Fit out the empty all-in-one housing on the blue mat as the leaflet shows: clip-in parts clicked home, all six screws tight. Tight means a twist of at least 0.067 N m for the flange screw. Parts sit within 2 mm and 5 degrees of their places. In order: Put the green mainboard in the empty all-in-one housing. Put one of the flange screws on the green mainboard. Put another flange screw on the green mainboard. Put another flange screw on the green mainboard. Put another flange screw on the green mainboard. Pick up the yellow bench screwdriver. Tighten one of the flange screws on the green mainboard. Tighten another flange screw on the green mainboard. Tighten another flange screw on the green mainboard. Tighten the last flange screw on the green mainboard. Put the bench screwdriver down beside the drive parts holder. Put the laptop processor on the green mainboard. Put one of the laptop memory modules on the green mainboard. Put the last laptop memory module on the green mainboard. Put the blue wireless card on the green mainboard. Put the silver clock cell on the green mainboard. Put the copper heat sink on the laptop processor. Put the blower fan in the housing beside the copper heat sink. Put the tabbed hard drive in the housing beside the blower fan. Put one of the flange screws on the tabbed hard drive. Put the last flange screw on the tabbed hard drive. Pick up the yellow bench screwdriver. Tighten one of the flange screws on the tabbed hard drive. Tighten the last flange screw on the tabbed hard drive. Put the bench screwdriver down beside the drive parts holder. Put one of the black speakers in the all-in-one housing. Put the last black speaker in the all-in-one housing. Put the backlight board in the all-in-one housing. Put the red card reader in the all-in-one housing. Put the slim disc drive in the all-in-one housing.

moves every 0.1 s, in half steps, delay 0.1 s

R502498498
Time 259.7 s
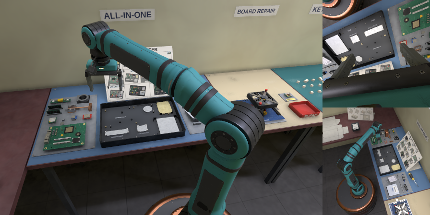C541 R445629428500600500400500492110

E490498
E465495
E431489
E400485
E384482
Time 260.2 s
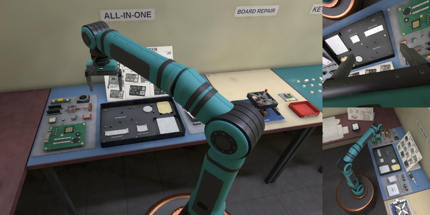C541 R445629428500600500400500492110

E388483
E412486
E446492
hold
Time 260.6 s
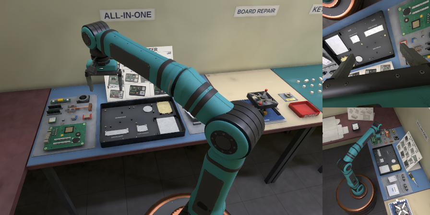C541 R445629428500600500400500492110

hold
hold
hold
hold
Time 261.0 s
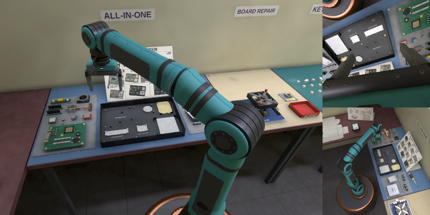C541 R445629428500600500400500492110

hold
E504503
E523516
E555537
E589561
E616580
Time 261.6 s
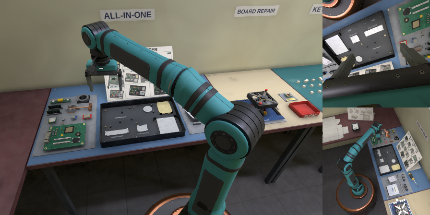C541 R445629428500600500400500492110

E627588
E620584
E596567
E560542
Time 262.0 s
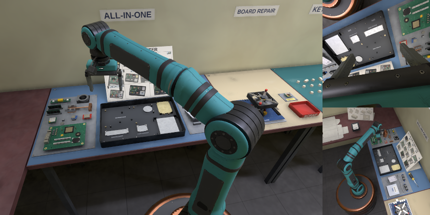C541 R445629428500600500400500492110

hold
hold
hold
hold
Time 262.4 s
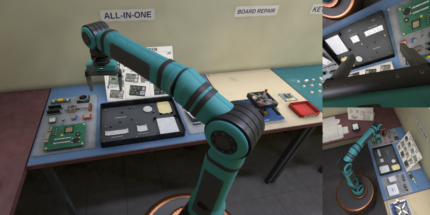C541 R445629428500600500400500492110

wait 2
R490506495500506500500
R477520490500512500460
R453540485500526500460
R433558478500540500460
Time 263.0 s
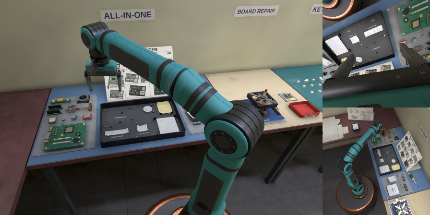C541 R444630427500600500400500495100

R411578472500558500460
R393594466500572500460
R383604463500584500468
R379604461500590502500
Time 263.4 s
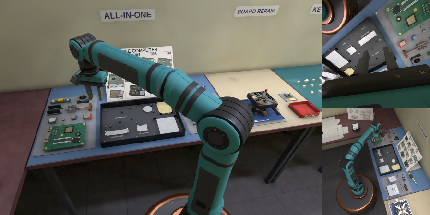C541 R431641424501600500402501522028

R379606463501596502500
R379604463501596502500
R382602463501594502500
R386600464500588500500
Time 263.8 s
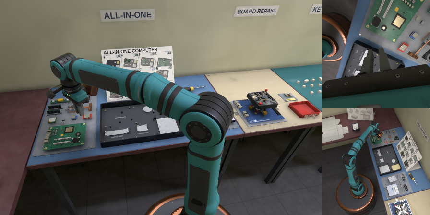C541 R412658418500600500425500566015

R399594467500576500500
R414586473500564500500
R433574477499550502500
R451562483501538503500
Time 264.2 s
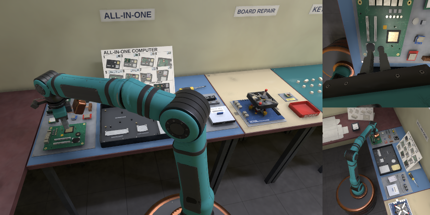C541 R395674413501600500460500592015

R468548489499526502500
R483536493500516500500
hold
R499510498500504500500
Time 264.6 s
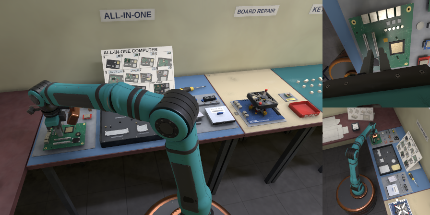C541 R388683411500600500477500597015

hold
hold
hold
hold
hold
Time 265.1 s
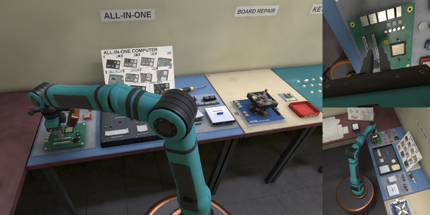C541 R388685411500600500479500598015

R502496498
R505494497
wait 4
R500506498
R500514498
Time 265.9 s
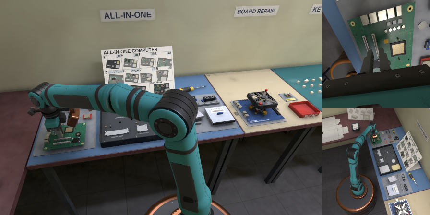C541 R388684411500600500479500598015

R498524500500500502500
R498526500
R500526500
R500522498
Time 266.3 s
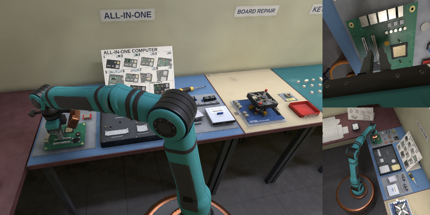C541 R387688411500600500479500598015

R502518498
R502512498
hold
hold
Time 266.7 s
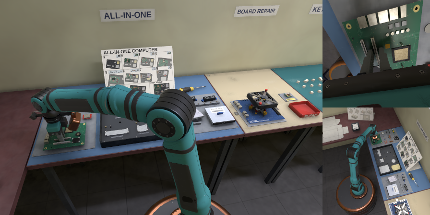C541 R387691411500600500479500598015

hold
R502498498502500500485
hold
hold
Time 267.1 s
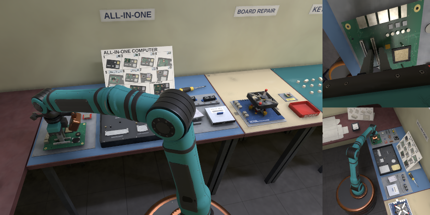C541 R387692411500600500479500598013

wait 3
R500482498
R502466498
R506444501
R517432508
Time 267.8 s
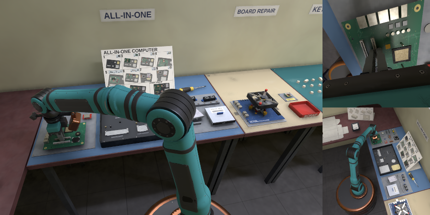C541 R387690411500600500479500598006

R540434523
R565448539
R592464557
R606478566
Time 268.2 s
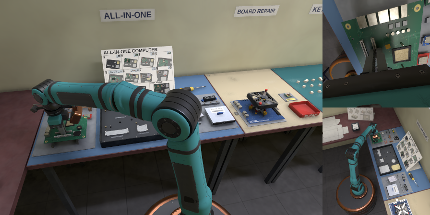C541 R392681414500600500479500598006

R617488573
R619494573
R621496574
R621496576
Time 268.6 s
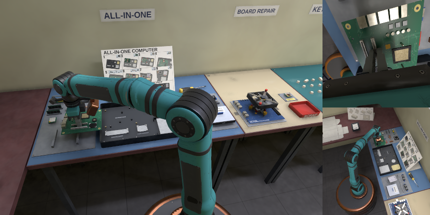C541 R409679425499600500479500598006

R621496576
R621496576
R619500573
R614504570
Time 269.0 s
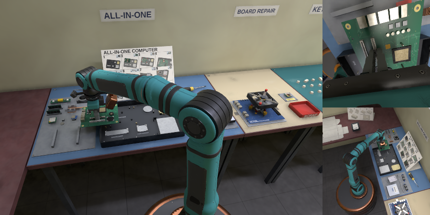C541 R427679437499600500479500598006

R599516561
R581530551
R554542532
R531550517
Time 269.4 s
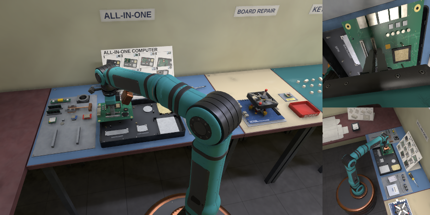C541 R443681448499600500479500598006

R513544505
R506536501
hold
R502508498
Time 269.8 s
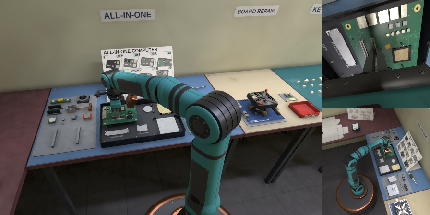C541 R447689450500600500479500598006

hold
hold
hold
R502500498
R502504498
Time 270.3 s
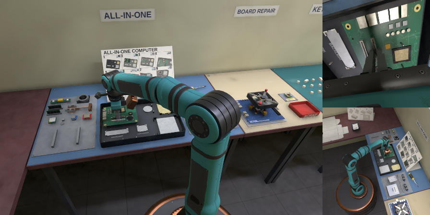C541 R447690450500600500479500598006

R502506498
R502506498
R502506498
R502504498
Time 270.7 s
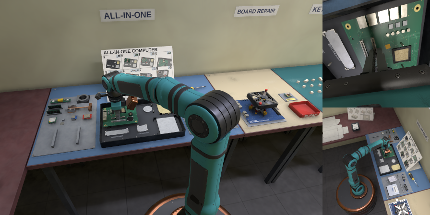C541 R447692450500600500479500598006

R502504498
R502504498
hold
hold
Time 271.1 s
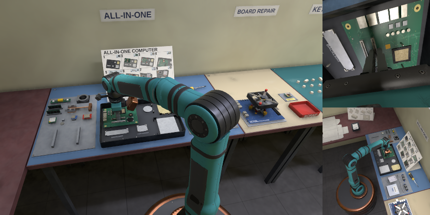C541 R447693450500600500479500598006

R500498498
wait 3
R502498498500500500510
R502498498500500500506
hold
hold
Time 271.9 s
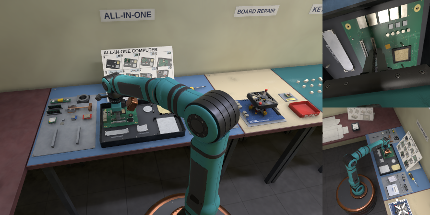C541 R447694450500600500479500598006

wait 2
R502494498
R502480498
R502462498
R506442501
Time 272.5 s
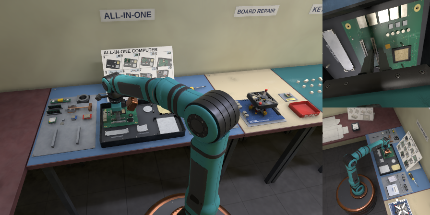C541 R447693450500600500479500598012

R516428503500500500506
R546432514
R581446524
R611466534
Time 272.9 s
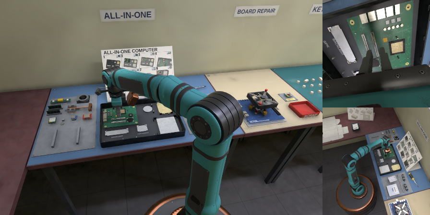C541 R449684451500600500479500598018

R630482541
R640490543
R646494544
R648496546
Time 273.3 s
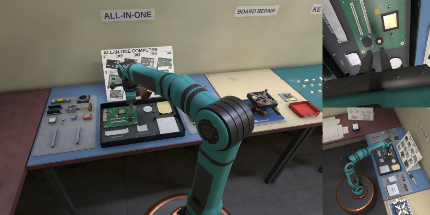C541 R468680457499600500479500598018

R647498546
R647498547
R647498546
R647498547
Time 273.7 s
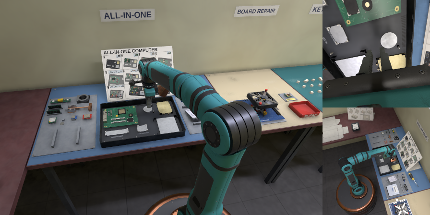C541 R490680464499600500479500598018

R647498546
R647498546
R646500546
R638502542
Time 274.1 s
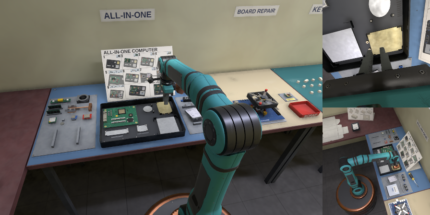C541 R513680472499600500479500598018

R624508539
R603516533
R582526526
R554528516
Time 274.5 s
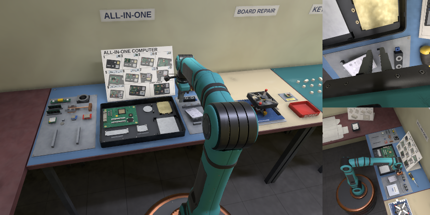C541 R533681478499600500479500598018

R531526509
R514518503
hold
hold
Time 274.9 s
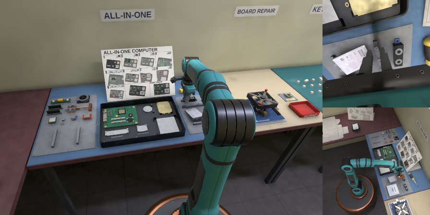C541 R540685481500600500479500598018

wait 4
R498498498
hold
hold
R498506498
R498514498
